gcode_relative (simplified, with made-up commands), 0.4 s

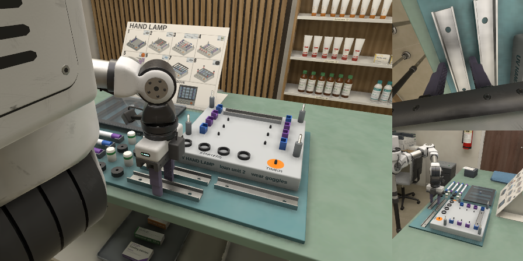R 536 41 24, 0 0 -100, 100 -1 0, 41. Base. Camera 145 -184 394, 82 32 -48, 36 -93 1

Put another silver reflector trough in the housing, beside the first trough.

G91 G1 X0.0 Y0.0 Z0.0 A0.0 B0.0 C0.0 S1.0
